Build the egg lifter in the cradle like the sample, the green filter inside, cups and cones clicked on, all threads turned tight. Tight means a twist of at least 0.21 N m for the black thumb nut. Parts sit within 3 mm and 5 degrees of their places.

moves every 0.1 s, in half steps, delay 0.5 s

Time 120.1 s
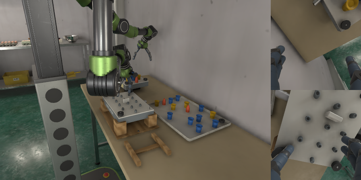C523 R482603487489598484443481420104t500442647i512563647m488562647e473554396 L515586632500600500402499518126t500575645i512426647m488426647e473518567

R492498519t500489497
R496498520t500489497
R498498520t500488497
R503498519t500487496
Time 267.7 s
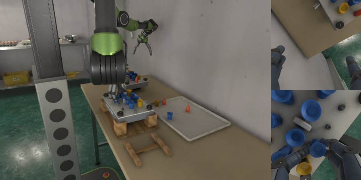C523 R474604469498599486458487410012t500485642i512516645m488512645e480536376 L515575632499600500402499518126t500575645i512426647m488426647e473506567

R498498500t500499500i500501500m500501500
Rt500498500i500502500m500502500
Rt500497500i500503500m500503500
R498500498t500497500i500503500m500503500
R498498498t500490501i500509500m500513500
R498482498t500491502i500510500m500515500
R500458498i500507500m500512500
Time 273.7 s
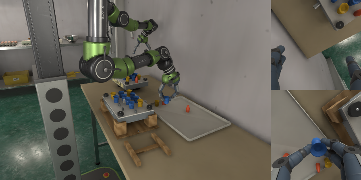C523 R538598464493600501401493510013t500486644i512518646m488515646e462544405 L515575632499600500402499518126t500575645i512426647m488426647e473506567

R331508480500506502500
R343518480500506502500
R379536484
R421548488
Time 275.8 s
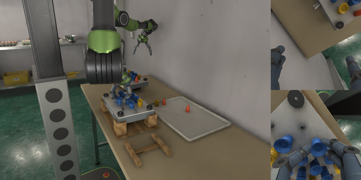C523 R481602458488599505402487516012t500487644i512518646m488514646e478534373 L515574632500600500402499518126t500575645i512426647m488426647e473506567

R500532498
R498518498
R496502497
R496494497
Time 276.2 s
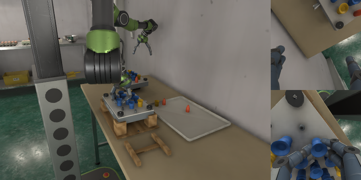C523 R481604458488599505402487516012t500488643i512519646m488514646e477534373 L515574632500600500402500518126t500575645i512426647m488426647e473506567

R496492497
hold
R498494498500500500500
hold
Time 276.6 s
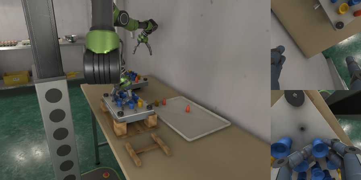C523 R481605458487599505402487517011t500489641i512520646m488514646e477534373 L515574631500600500402499518126t500575645i512426647m488426647e473506567

hold
R498496500
Rt500527484i500472488m500476488
R498498500t500511495i500489496m500490496
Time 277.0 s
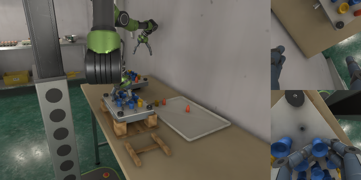C523 R481605458487599505402487517011t500489642i512520646m488514646e478534373 L515575632499600500402499518126t500575645i512426647m488426647e473506567

Rt500499500i500501500m500501500
R498500500t500498500i500502500m500502500
Rt500497500i500503500m500503500
Rt500497500i500503500m500504500
R498498498500502500500t500488502i500508500m500512500
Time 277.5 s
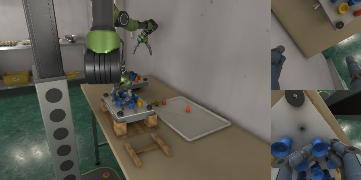C523 R481604458487599505402487517013t500488642i512520647m488515646e477534373 L515574632499600500402499518126t500575645i512426647m488426647e473506567

R498480498500500500500t500484503i500507500m500513500
R500456498t500483503i500503500m500509500
R511430508500492500500t500486502m500503500
R525414521500486500500t500498501
R554424548498470498500t500502500m500499500
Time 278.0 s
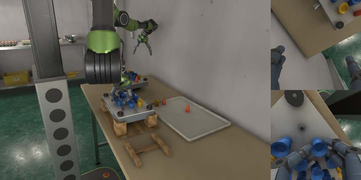C523 R481604458487599505402487517020t500485642i512524647m488519646e477534373 L515574632500600500402499518126t500575645i512426647m488426647e473506567

R584448572499456496500t500505500
R610472591499444496500
R624486600499438494500
R630494603499436494500
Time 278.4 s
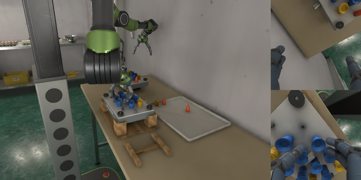C523 R483595459487599505402487514046t500466646i512529647m488529646e476534373 L515574632499600500402499518126t500575645i512426647m488426647e473506567

R630502603499436492500
R628514602501438492500
R622530599501438494500
R613554594501442494500
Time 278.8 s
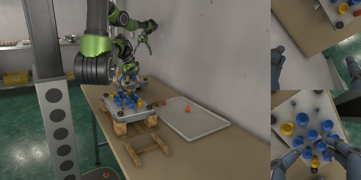C523 R497589473487599500402487487041t500471646i512528647m488528646e467540387 L515574632500600500402500518126t500575645i512426647m488426647e473506567

R603580584501448494500
R580604565503458496500
R555616546503470496500
R530608526502482498500
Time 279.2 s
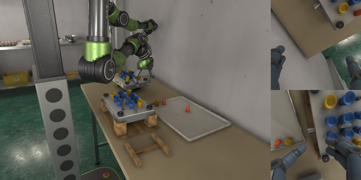C523 R518590490490599496412490454040t500471646i512528647m488528646e469544407 L515575632500600500402499518126t500575645i512426647m488426647e473506567

R512588512
R504556503
hold
R498510498
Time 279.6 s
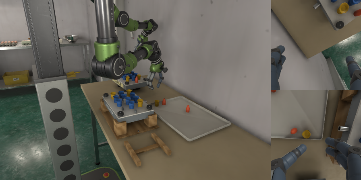C523 R532603501493600494425491434040t500471646i512528647m488528646e477545420 L515575632500600500402499518126t500575645i512426647m488426647e472506567

hold
hold
hold
R498518498
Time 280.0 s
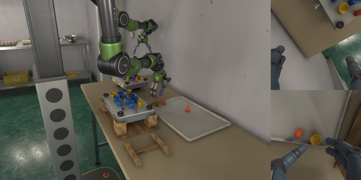C523 R535616504494600494429491430040t500471646i512528647m488528646e478545423 L515575632500600500402500518126t500575645i512426647m488426647e472507567

R498538498
R498554498
R498556498502500498500
R498540498
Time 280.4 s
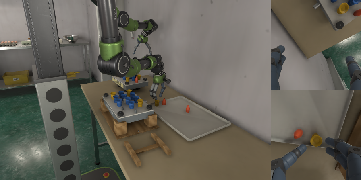C523 R535617504494600494429492430040t500471646i512528647m488528646e478545423 L515575632500600500402499518126t500575645i512426647m488426647e472506567

hold
R498506498
hold
hold
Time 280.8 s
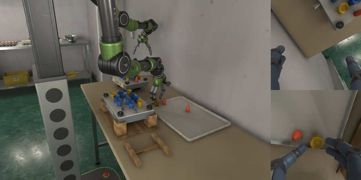C523 R535624504494600494429492430040t500471646i512528647m488528646e479544424 L515575632500600500402500518126t500575645i512426647m488426647e472506567

hold
Rt500505500i500495500m500496500
Rt500506500i500494500m500495500
Rt500506500i500494500
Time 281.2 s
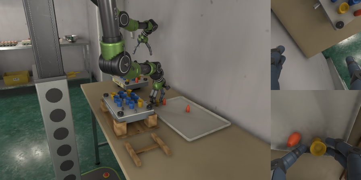C523 R535627504495600495429493430040t500471646i512528647m488528646e479544425 L515575632500600500402499518126t500575645i512426647m488426647e472506567

Rt500506500i500494500m500495500
Rt500506500i500494500m500495500
Rt500506500i500494500m500495500
Rt500506500i500494500m500495500
Rt500503499i500494499m500495500
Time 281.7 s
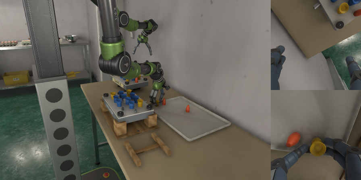C523 R535627504495600495429493430030t500477646i512523647m488524646e479544425 L515575632500600500402499518126t500575645i512426647m488426647e472506567

Rt500500499i500499499m500495500
R498496498m500495500
R498478498t500508498i500494498m500497499
R499452496t500520492i500484495m500489495
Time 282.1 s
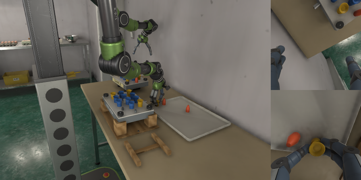C523 R535627504495600495429493430019t500482646i512518648m488518646e479544424 L515575632500600500402500518126t500575645i512426647m488426647e472506567

R495414493500502500500t500526488i500479492m500484493
R490384486500504500500m500483493
R475364469500512500500t500522489
R457362447500522502500t500524488i500476490m500481492
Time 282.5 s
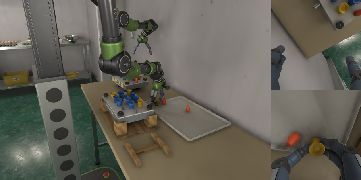C523 R535626504495600495429493430018t500481646i512517647m488515647e479544424 L515575632500600500402499518126t500575645i512426647m488426647e472506567

R433378421500536502500t500527485i500474488m500479490
R414404401500546502500t500530483i500472486m500477488
R399438384500554502500
R393464375498560502500m500477489
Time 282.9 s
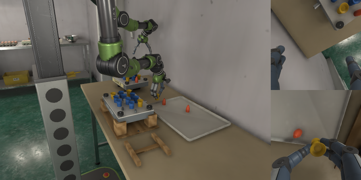C523 R533610502495600495427493432014t500485644i512517647m488515646e476545420 L515575632499600500402499518126t500575645i512426647m488426647e472506567

R389484370498562502500
R387494370498562502500
R387500370500562502500
R389502370500562500500
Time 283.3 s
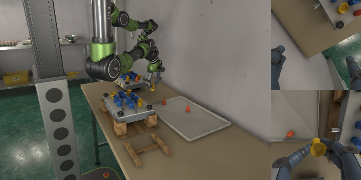C523 R521593488493600497414493449013t500486644i512517647m488514646e468544405 L515575632499600500402499518126t500575645i512426647m488426647e472506567

R395510375500558500500
R407522388500554500500
R432536416498540500500
R459546448498524500500
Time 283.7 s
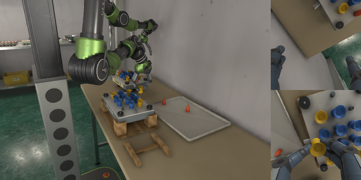C523 R501591465492600499401492486013t500486644i512517647m488514646e463538383 L515574632500600500402499518126t500575645i512426647m488426647e473506567

R480538474498512502500
R490522488t500524488i500475489m500481491
Rt500520491i500479491m500484493
hold
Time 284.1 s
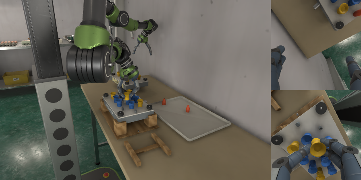C523 R487594448493600502401492513013t500486644i512517647m488514646e473530365 L515574631500600500402499518126t500575645i512426647m488426647e473506567

hold
hold
hold
R500506502502500502500t500524488i500476490m500482492
